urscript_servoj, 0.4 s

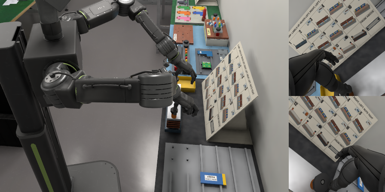R joints 106 31 -126 114 52 -69 113, 518 -125 115, 0 0 -100, 96 -29 0, 61, tips 7 2 104, 20 76 105, 6 75 105, -8 34 55, -18 33 50. L joints 102 31 -123 97 59 -42 69, 584 92 115, 0 0 -100, -96 29 0, 65, tips 18 2 104, 20 -76 105, 6 -76 105, -8 -34 55, -18 -33 50. Torso joints 700. Base. Camera 206 -932 899, 14 76 -63, 98 -18 -1
servoj([1.8550, 0.5422, -2.1944, 1.9924, 0.9153, -1.2087, 1.9673]) # right
rq_move(62) # right
set_thumb([0.007, 0.002, 0.104]) # right
set_index([0.020, 0.076, 0.105]) # right
set_middle([0.006, 0.075, 0.105]) # right
set_ring([-0.008, 0.034, 0.055]) # right
set_little([-0.018, 0.033, 0.050]) # right
servoj([1.7876, 0.5460, -2.1408, 1.6976, 1.0353, -0.7248, 1.1976]) # left
rq_move(48) # left
set_thumb([0.018, 0.002, 0.104]) # left
set_index([0.020, -0.076, 0.105]) # left
set_middle([0.006, -0.076, 0.105]) # left
set_ring([-0.008, -0.034, 0.055]) # left
set_little([-0.018, -0.033, 0.050]) # left
set_torso([0.700])
set_base([0.000, 0.000, 0.0000])

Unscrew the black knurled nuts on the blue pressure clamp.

servoj([1.8330, 0.4742, -2.1657, 1.9395, 0.9384, -1.2255, 1.9784]) # right
rq_move(78) # right
set_thumb([0.015, 0.007, 0.104]) # right
set_index([0.020, 0.077, 0.105]) # right
set_ring([-0.008, 0.034, 0.056]) # right
servoj([1.8037, 0.5847, -2.1687, 1.6829, 1.0605, -0.6803, 1.1419]) # left
rq_move(79) # left
set_thumb([0.011, -0.008, 0.104]) # left
set_middle([0.006, -0.077, 0.105]) # left
set_little([-0.018, -0.033, 0.049]) # left
set_torso([0.701])
set_base([0.001, 0.000, -0.0001])
